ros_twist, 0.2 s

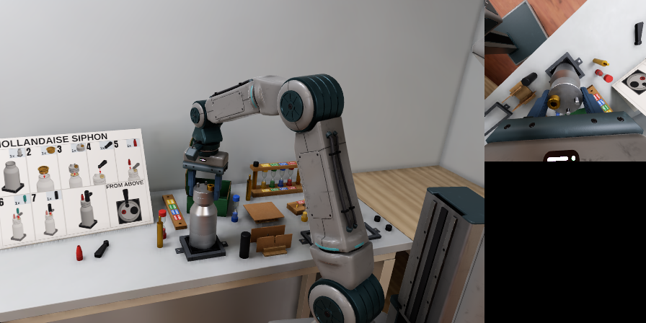R 293 -423 177, 0 0 -100, 91 -41 0, 59. Base. Camera 405 579 689, -19 -91 -38, -98 18 7

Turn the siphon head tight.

twist: {linear: {x: -0.001, y: 0.000, z: 0.000}, angular: {x: -0.03, y: 0.01, z: -2.03}}
gripper: {position: 0.049}
cmd_vel: {linear: {x: 0.000, y: 0.000}, angular: {z: 0.00}}
